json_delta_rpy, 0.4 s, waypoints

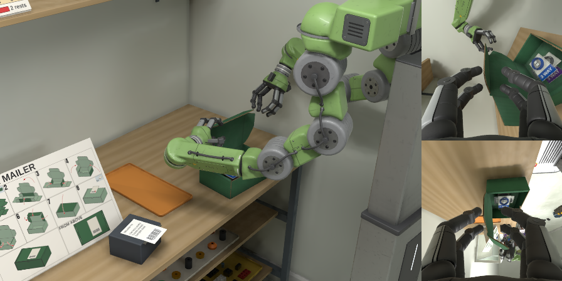R 574 -179 208, 4 61 -80, -100 3 -2, 34, tips 19 -25 147, 18 25 147, -18 24 146, -18 -24 146. L 517 115 235, 32 -94 -15, -29 5 -95, 33, tips 19 24 147, 18 -25 146, -18 -25 146, -18 24 147. Base. Camera -657 1293 1091, 63 -62 -47, -69 -72 3

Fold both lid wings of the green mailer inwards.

{"right": {"position": {"x": 3.3, "y": 0.9, "z": 0.0}, "rotation": {"roll": -0.1, "pitch": -0.7, "yaw": 0.5}, "index": {"index_x": 0.0, "index_y": -0.3, "index_z": -0.1}, "middle": {"middle_x": 0.0, "middle_y": 0.1, "middle_z": 0.0}, "ring": {"ring_x": 0.0, "ring_y": -0.1, "ring_z": -0.1}}, "left": {"position": {"x": 8.5, "y": 25.9, "z": -3.8}, "rotation": {"roll": 13.1, "pitch": -17.5, "yaw": -15.1}, "thumb": {"thumb_x": 0.0, "thumb_y": -0.4, "thumb_z": -0.1}, "index": {"index_x": 0.0, "index_y": 0.1, "index_z": 0.1}, "middle": {"middle_x": 0.0, "middle_y": -0.2, "middle_z": 0.0}, "ring": {"ring_x": 0.0, "ring_y": 0.1, "ring_z": -0.1}}}
